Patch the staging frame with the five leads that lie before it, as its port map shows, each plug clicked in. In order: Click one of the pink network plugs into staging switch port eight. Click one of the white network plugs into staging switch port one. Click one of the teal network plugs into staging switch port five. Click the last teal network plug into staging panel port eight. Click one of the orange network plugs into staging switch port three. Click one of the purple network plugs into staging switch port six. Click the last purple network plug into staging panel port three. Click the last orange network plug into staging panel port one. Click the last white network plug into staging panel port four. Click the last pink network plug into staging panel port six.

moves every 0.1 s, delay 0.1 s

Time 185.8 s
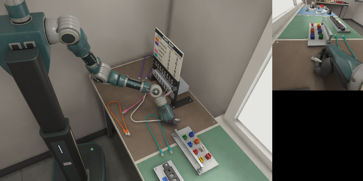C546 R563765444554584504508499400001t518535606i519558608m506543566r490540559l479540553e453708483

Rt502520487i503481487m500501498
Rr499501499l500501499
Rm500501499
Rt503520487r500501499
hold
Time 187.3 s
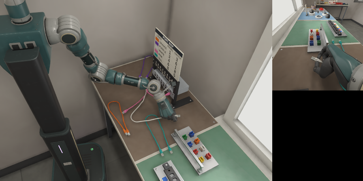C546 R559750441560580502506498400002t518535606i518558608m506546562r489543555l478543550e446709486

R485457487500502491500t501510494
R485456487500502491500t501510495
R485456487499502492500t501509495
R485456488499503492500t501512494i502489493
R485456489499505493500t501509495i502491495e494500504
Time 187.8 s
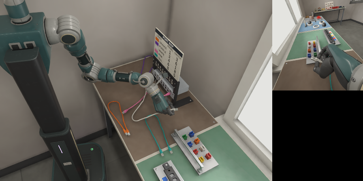C546 R553729435570571499503496400002t518535606i518558608m506546563r489543555l477542550e439710487

R485455491499507494500e498498507
R485455493498508495500t501510495i502490494
R485455494498509495500t501513493i502488492l501500501
R485455495498511496500t502515492i503486491
R485454495498511497500t502517490i504484490e515492517
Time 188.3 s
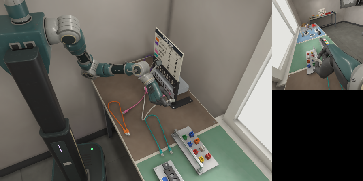C546 R544703430576563486486494401002t518535606i518558608m506546563r489543555l478542551e439707495

R485454495498511497500t502519489i504482488e516492514
R485454494498511497500t502521487i504481487e518491513
R484454494498511497500e520490513
R484454495498511497500e521490511
R485456495497510497500t503520487i504480486
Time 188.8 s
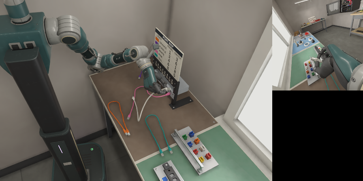C546 R536682428575559471469493405002t517535606i519559608m506546563r489543555l478542551e445704501

R486459495497509497500
R488464495498508498500
R489469496498507498500t503516490i503483489
R492477497498506498500t503512493i503487492m500500499r500501499l500501499
R494484497499504499500t502509495i501490494e510497498
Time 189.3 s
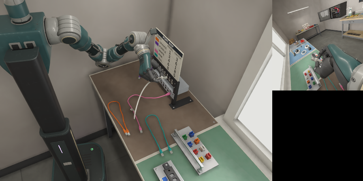C546 R529663426572554457455491411002t517535606i519558608m506546563r489543555l478542551e456698505

R496491498e507499497
Rl501499500
hold
R499500499m500500501r500499501
hold
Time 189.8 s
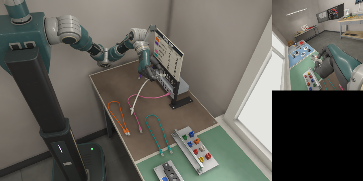C546 R528660425571554455452491413002t518535606i518558608m506546562r490544555l478542550e458698504

hold
R499500499
hold
R499500499
hold
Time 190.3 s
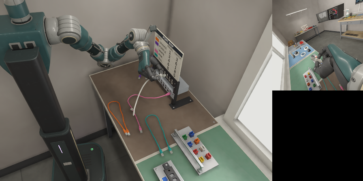C546 R528660425571554455452491413002t518535606i518558608m506546563r490543556l478542550e458698504

hold
R499494505
R499487511501499499500
R499480518503498498500
R499475524503497498500
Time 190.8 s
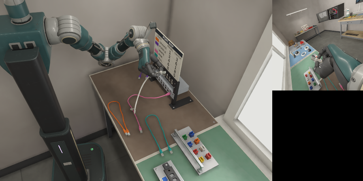C546 R528656430573554457453493412002t518535606i518558608m506546563r490543556l478542550e460695507

R497473530503496499500e509488511
R495474534501495499500e505491510
R491480538499495500500t501510495i502489494l500500501e494497510
R487486540497495500500t502513493i503488492e484502509
R484492541496494500500t502515492i503486491e475507505
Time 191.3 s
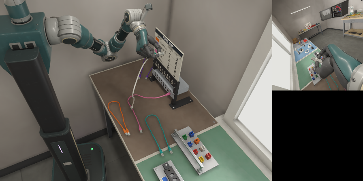C546 R526646446576554463460494409002t518535606i518558608m506546563r490543556l478542551e461692511

R482497541495494500500t502516491i502484489e471510502
R481499541495493500500t502518490i500482488e469510501
R480500540496492500500t504520488i503480486e470509502
R480501539498490500500e470506503
R479501539500488500500e470503504
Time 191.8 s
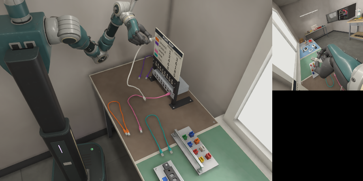C546 R518645468580551469471487405002t518535606i519558608m506546563r490543556l478542551e446696513

R478501539503487501500e470501506
R477502538504486501500
R477502537505485501500
R477501537505484501500
R477501538505484502500t501517490i503484489r500501499l501500500
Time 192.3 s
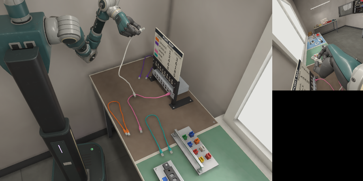C546 R507646490584553492495492400002t519535606i518558608m506546563r490543556l478542551e430697515

R477502538505484502500t501512493i503488492m500500499l500501499e481501497
R476502537505484502500t500509495i501490494e491505493
R477502536504484502500t501510495e496505493
R478502535504485502500t502512494i499488492e496503496
R479502533504486503500t502515492i503486491m500500501l501499501e497501497
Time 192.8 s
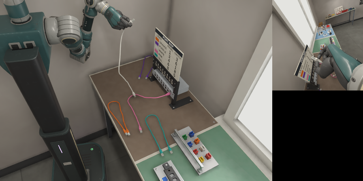C546 R496648511581555520524500403002t518534606i518558608m506546562r490544555l477543550e420697514

R482502528503488503500t502517490i503484490e500500498
R485501523503490502500t502519489i503482488e499500500
R490500516502493501500t502517490i502484489e501500501
R493500510501495501500t502513493i502488492m500500499e504500501
R496500505501497501500t501509495i501491494e504500500
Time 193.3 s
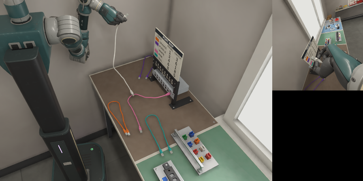C546 R488649525574557536541505409002t518535606i519558608m506546563r490544555l478542551e419698513

R497500502501498501500
hold
R498499499500499500500i502491495m500500501
hold
hold
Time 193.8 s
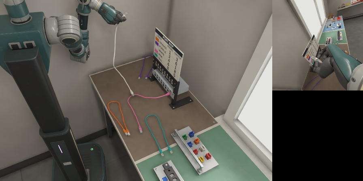C546 R487649526572557539543506410002t518534606i518558608m506546562r490544555l478542551e420698513

hold
hold
hold
R498499498
hold
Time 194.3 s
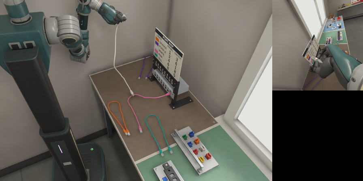C546 R488649526572557539543506410002t518535606i519558608m506546563r490544555l478542551e420698513

hold
hold
hold
hold
hold
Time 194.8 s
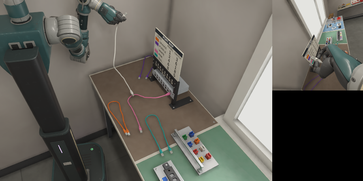C546 R487649526572557539543506410002t518535606i519558608m506546563r490544555l478542551e420698513

hold
hold
hold
hold
hold
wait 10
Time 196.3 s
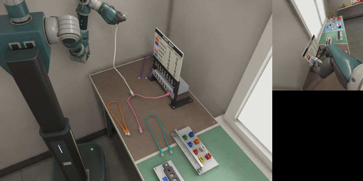C546 R487649526572557539543506410002t518535606i519558608m506546563r490544555l478542551e420698513

hold
hold
hold
hold
hold
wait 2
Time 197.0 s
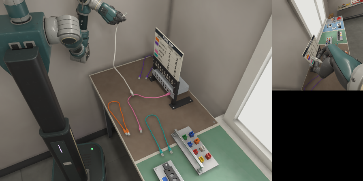C546 R487649526572557539543506410002t518535606i519558608m506546563r490544555l478542551e420698513

R499498498
R500495498500501499500
R501490497501502497500
R502484496502503495500
R502480495502503494500
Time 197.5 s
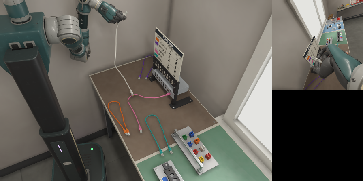C546 R488646526575555538542506409002t518535606i519558608m506546563r490544555l478542551e420697514

R502478495502504494500
R503477495502504494500
R502479495502503494500e513492510
R502483496501503495500
R501488496501502497500
